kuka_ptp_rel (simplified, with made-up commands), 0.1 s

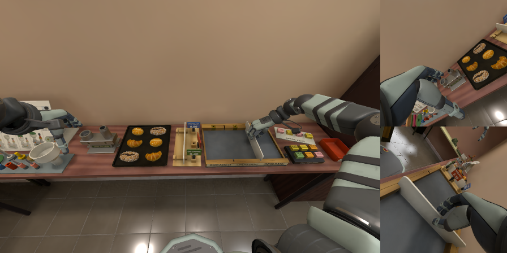R joints 131 56 17 72 25 -63 -131, 485 -421 68, 4 2 -100, 20 98 3, 16, tips 13 25 105, 20 53 106, 6 53 105, -8 34 55. L joints 158 50 56 116 74 -13 -28, 458 250 280, 0 1 -100, -100 0 0, 81, tips 13 10 103, 18 -89 104, 3 -89 105, -11 -90 102. Torso joints 596. Base. Camera 132 -19 581, 68 -16 -71, -23 -97 0

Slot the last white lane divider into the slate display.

R: PTP_REL {A1 1.73, A2 -0.41, A3 -0.74, A4 0.12, A5 0.69, A6 -0.82, A7 0.18}
R: GRIP(15.4)
R: SET_thumb({thumb_x 0.0, thumb_y 1.1, thumb_z -0.5})
R: SET_middle({middle_x -1.0, middle_y 0.3, middle_z 0.0})
